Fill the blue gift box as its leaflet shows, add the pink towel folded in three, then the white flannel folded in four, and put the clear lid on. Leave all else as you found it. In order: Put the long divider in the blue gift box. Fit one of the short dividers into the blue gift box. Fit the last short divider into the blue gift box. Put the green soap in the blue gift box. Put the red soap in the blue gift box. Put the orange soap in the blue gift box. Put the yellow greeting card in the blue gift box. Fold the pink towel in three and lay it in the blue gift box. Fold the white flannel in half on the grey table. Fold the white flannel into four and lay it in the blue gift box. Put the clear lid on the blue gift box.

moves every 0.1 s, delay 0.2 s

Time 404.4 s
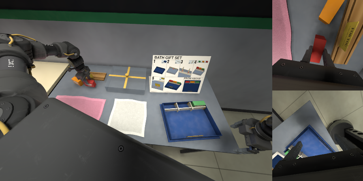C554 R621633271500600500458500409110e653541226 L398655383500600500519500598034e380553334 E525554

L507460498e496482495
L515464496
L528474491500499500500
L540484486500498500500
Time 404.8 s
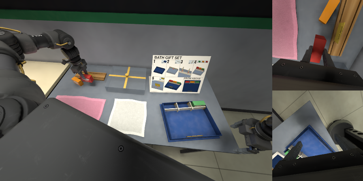C554 R621633271500600500458500409110e654541226 L399638383500600500519500598034e377546331 E525554

L549493483499497500500
L555497482499497500500
L556500482
L557500481500498500500
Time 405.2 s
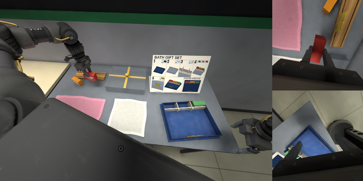C554 R621633271500600500458500409110e654540226 L414630378500600500516500599034e379543333 E525554

L557500481500497499500e528494520
L556499481500497499500e533493521
L556499481500497499500
L557499481
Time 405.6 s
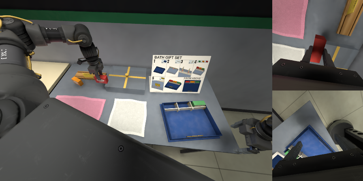C554 R621633271500600500458500409110e653540226 L436630371499600500513500599034e389541340 E525554

L557500481499498500500
L557500481499497500500e552488520
L557500481500497500500e554485517
L556499482500498500500
